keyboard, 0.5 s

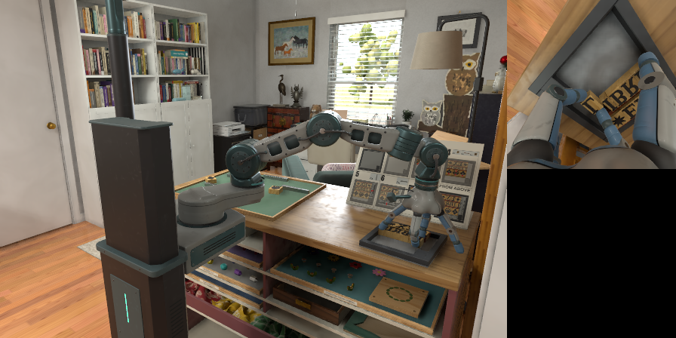R 480 466 943, 1 100 6, 65 -5 76, 30, tips 0 -24 158, 107 0 151, 0 25 158, -107 0 151. Base. Camera 500, 0 26 97, 100 1 0

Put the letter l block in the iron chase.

> a2 f4 w2 x15 index 2 0 -2 ring -2 0 -2
